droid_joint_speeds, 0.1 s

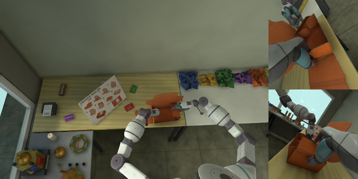R joints 59 41 -50 81 125 -52 -79, 728 -102 898, 10 57 -81, 16 80 58, 49, tips 21 9 154, 21 103 154, 9 54 89. L joints 64 38 -58 87 74 -52 -57, 761 111 825, 32 4 -94, -9 100 1, 0, tips 18 -47 152, 25 -63 155, 9 -57 78. Torso joints 514. Base. Camera 130 401 2578, 47 -8 -88, -20 -98 -1

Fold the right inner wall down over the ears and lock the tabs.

[0.10, 0.04, -0.14, 0.06, -0.18, 0.04, 0.20, 0.73, 0.000, 0.000, 0.000, 0.000, 0.000, 0.000, 0.000, 0.000, 0.000, 0.00, 0.00, 0.00, 0.00, 0.00, 0.00, 0.00, 1.00, 0.000, 0.000, 0.000, 0.000, 0.000, 0.000, 0.000, 0.000, 0.000, 0.000, 0.000, 0.000, 0.00]
